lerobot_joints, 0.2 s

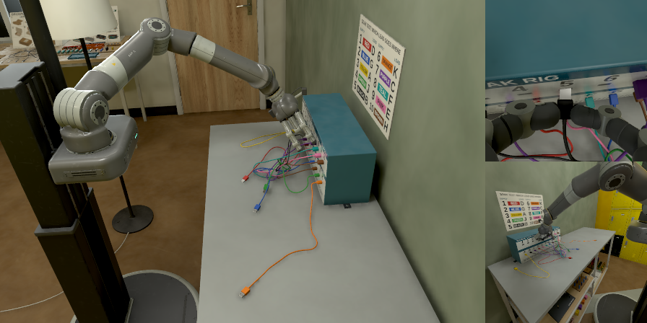R joints -67 71 -61 86 55 31 85, 763 272 155, 59 -13 -80, -17 -98 3, 9, tips 0 -18 158, 30 100 174, 0 14 161, -30 100 174. Torso joints 892. Base. Camera 510 -1015 893, 0 83 -55, 100 -4 -5
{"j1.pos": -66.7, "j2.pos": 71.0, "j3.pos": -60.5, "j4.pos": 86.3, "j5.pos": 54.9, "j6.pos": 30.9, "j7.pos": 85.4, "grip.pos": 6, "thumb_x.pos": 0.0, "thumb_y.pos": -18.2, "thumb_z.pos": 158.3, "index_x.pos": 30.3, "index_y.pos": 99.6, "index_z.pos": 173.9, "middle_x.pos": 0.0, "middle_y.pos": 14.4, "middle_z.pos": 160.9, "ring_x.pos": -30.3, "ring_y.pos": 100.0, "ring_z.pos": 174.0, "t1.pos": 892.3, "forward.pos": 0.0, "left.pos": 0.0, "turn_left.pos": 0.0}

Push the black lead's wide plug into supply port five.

{"j1.pos": -66.6, "j2.pos": 71.0, "j3.pos": -60.4, "j4.pos": 86.4, "j5.pos": 55.0, "j6.pos": 30.8, "j7.pos": 85.3, "grip.pos": 13, "thumb_x.pos": 0.0, "thumb_y.pos": -23.3, "thumb_z.pos": 158.2, "index_x.pos": 30.3, "index_y.pos": 118.6, "index_z.pos": 161.9, "middle_x.pos": 0.0, "middle_y.pos": 20.9, "middle_z.pos": 160.2, "ring_x.pos": -30.3, "ring_y.pos": 119.0, "ring_z.pos": 161.7, "t1.pos": 892.2, "forward.pos": -0.1, "left.pos": 0.0, "turn_left.pos": 0.0}
